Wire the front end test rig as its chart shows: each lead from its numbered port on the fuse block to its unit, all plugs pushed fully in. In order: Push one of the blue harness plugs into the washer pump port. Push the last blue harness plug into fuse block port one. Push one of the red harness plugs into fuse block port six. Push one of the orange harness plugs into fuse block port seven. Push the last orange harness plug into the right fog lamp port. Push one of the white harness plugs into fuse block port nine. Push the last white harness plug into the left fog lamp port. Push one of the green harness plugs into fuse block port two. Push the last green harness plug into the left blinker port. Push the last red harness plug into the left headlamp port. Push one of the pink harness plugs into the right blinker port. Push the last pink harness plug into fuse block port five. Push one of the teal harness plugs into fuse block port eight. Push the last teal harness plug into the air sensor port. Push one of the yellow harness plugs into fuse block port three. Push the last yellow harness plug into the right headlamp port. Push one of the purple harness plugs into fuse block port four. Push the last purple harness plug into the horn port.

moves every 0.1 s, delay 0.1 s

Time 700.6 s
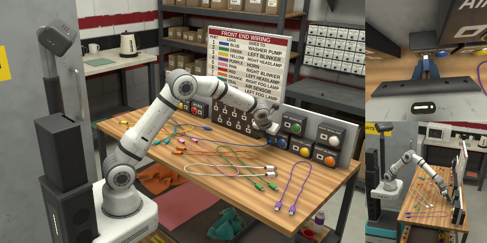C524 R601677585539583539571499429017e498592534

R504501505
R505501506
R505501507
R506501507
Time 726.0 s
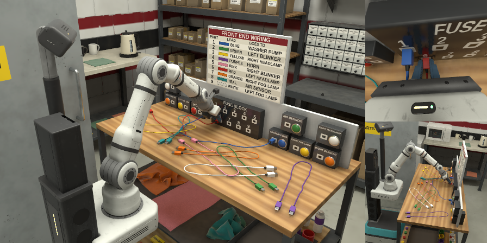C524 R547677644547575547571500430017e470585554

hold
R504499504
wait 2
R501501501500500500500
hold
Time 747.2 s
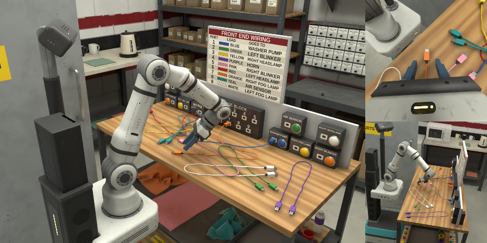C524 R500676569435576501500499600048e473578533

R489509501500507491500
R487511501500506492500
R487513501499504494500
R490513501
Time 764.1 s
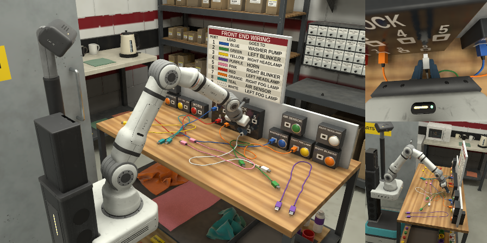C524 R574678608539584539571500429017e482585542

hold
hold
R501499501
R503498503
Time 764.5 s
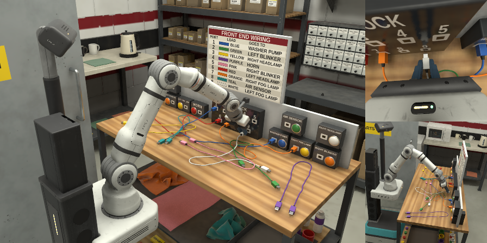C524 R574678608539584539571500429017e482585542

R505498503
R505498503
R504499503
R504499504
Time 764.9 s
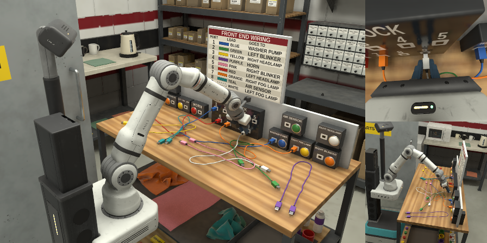C524 R575677609539584538571500429017e483586542

R504499505
R504500505
R505500505
R506500505
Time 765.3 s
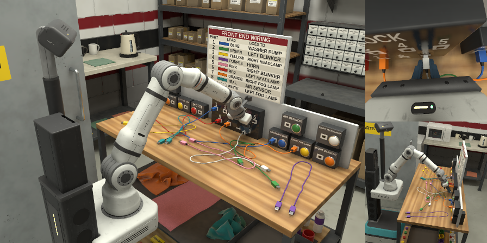C524 R577677611539584538571500429017e485587544

R506500506
R507500507
R508501508
R507500508
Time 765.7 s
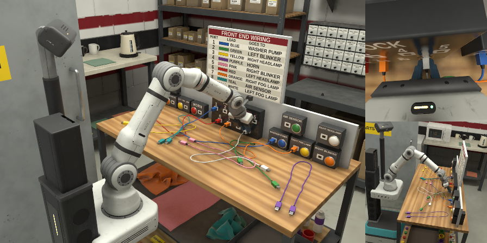C524 R578677612538584538570500429017e486588545

R501500501501500500500
R501500501501500499500
hold
R501500501
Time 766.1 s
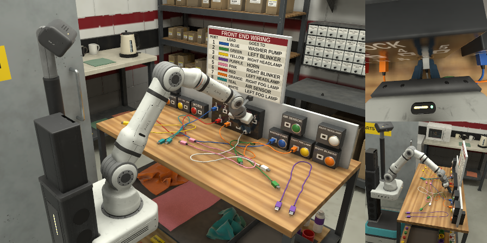C524 R578677612538584538571500429017e486588544

hold
hold
R500500500501500499500
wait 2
R499500500500500500512
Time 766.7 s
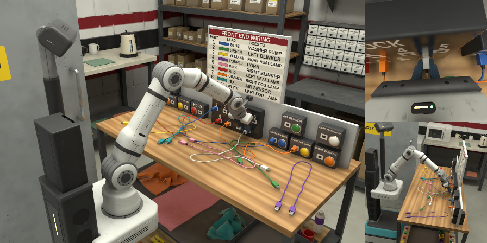C524 R578677612539584539571500429017e486587544

hold
hold
hold
R500498499
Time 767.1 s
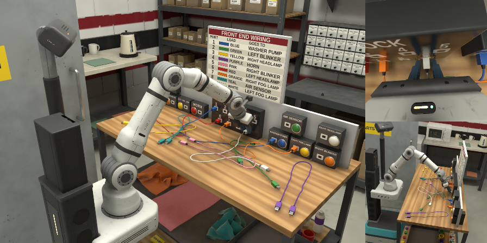C524 R578677612539584539571500429029e485587544

R496490495
R492480490500501500500
R489470481500505500500
R488466474500510500500
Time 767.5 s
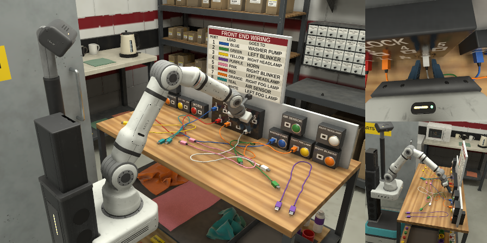C524 R576673610539583539570500429029e483585542

R492473472500515500500
R498485473500518500500
R502496475500519501500
R503499476500519501500
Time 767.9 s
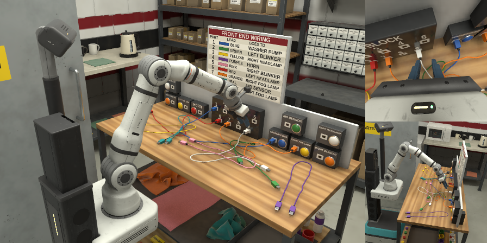C524 R573663599546583530555500416029e473579535

R503500476499519500500
R504500477499519500500
R504500477500519500500
R503500476500519500500
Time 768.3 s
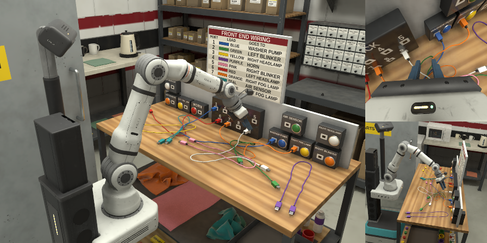C524 R575662589552584516530500405029e471578534

R503500476500519500500
R502500477500519500500
R502500477500519500500
R502500477500519500500
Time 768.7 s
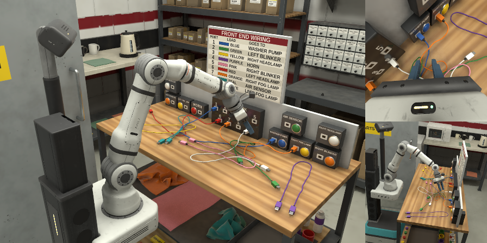C524 R576662579555584502502501400029e471578533

R502500476500520500500
R502500476499520501500
R502500477499519501500
R502500477500519500500
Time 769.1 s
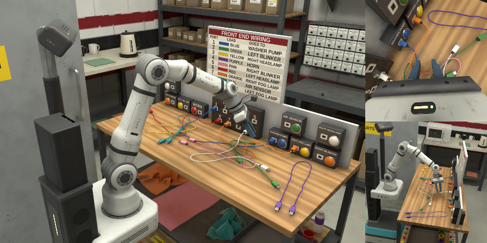C524 R577662569553584486474500403029e472578533

R501500476500519500500
R501500477500519500519
R501500477500519500500
R501501477500519500500
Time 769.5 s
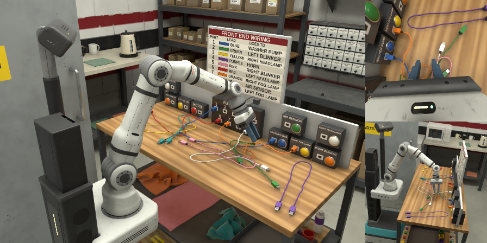C524 R578662559547584472448500414029e475579534

R501504476499519500500
R502509476499518500500
R504518477500515500500
R504525480500512500500
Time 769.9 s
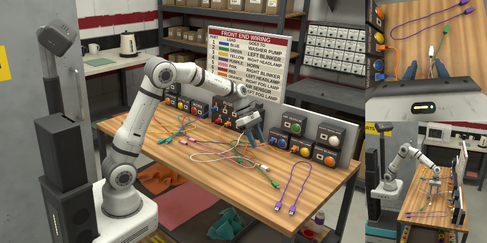C524 R579664549537584460427500432048e480581534

R504525487500507500500
R503519493
R501509496
R500502499500500500500
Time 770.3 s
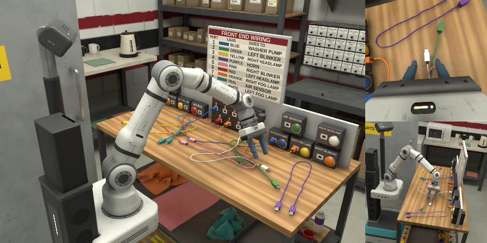C524 R580674543533584456419500441048e485584535

hold
hold
R502506496500500500478
R504512493
R506516491
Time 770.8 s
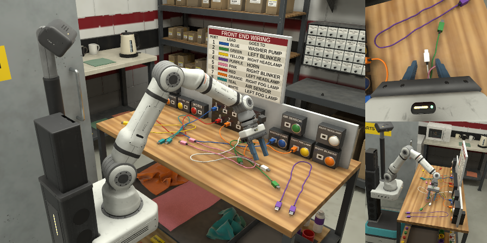C524 R581675542533584456419500441048e486585535

R506515491
R505513492
R504510494
hold
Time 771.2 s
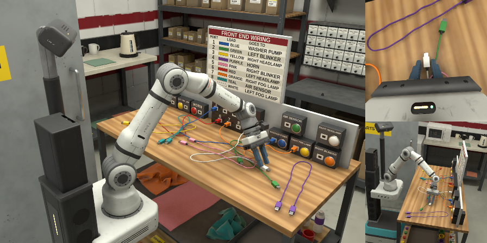C524 R583682539532584456419500441026e490587534

hold
hold
R500500500500500500474
hold
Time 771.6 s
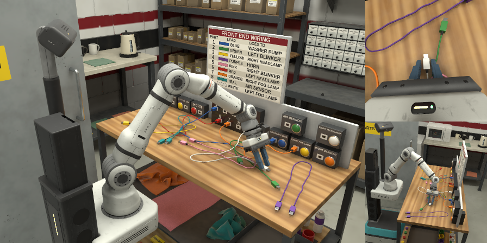C524 R584683538532584456419500441026e490587534

hold
hold
hold
hold
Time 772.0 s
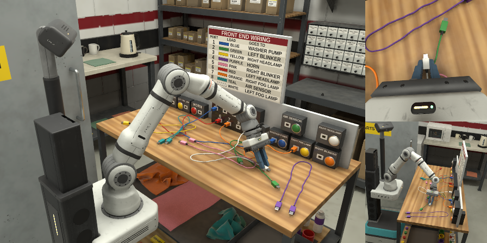C524 R584683538532584456419500441017e491587534

hold
hold
R499498499
R497490495
